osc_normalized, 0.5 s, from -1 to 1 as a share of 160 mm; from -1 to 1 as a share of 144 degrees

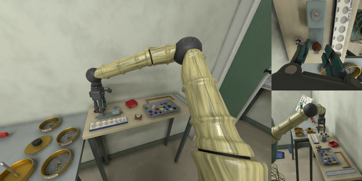R 684 -14 75, 0 0 -100, -92 40 0, 47. Camera 134 -36 464, 82 -35 -46, -39 -92 0

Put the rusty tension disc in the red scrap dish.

[0.003, 0.007, -0.112, 0.000, 0.000, 0.000, 0.17]
